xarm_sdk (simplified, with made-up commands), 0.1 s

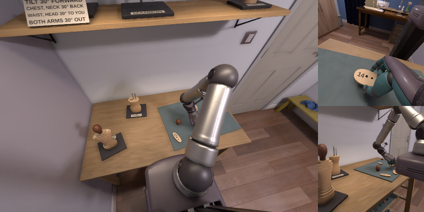R 371 -248 52, -2 -45 -89, -100 3 0, 27, tips 15 18 124, 14 75 125, 6 45 63, -10 42 56, -22 41 51. Base. Camera 16 137 806, 61 -13 -79, -21 -98 0
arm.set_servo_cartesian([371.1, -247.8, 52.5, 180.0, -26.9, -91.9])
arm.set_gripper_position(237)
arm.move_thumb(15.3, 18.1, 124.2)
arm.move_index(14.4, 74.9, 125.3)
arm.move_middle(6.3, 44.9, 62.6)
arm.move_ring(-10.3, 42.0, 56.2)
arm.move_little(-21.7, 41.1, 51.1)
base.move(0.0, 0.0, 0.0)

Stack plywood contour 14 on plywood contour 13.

arm.set_servo_cartesian([374.1, -243.4, 63.9, 179.9, -26.9, -91.1])
arm.set_gripper_position(100)
arm.move_thumb(15.9, 36.0, 121.3)
arm.move_index(17.3, 57.7, 122.2)
arm.move_middle(6.3, 44.9, 62.5)
arm.move_ring(-10.5, 42.2, 56.1)
arm.move_little(-21.4, 41.5, 50.6)
base.move(-0.1, -0.1, 0.0)
